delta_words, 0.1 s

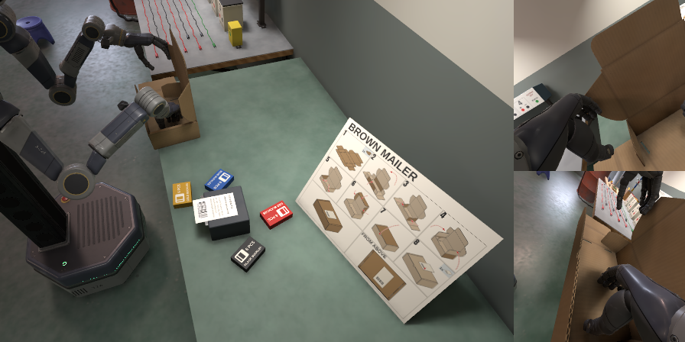R -325 822 891, 1 100 0, 2 0 100, 72, tips 15 3 124, 21 90 125, 4 90 125, -12 91 122, -28 91 108. L -370 695 1118, 45 89 -4, -86 43 -27, 62, tips 15 -9 125, 21 -86 125, 4 -85 125, -12 -86 122, -27 -88 109. Base. Camera 838, 0 77 64, 100 0 0

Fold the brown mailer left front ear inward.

R down 11 near 2 tipnear 2 open 3t501500500i500503500m499503502r500499500l500501500 L right 19 down 1 away 5 open 1t500500500i501500500m500500500r500499500l500500500 B500500500
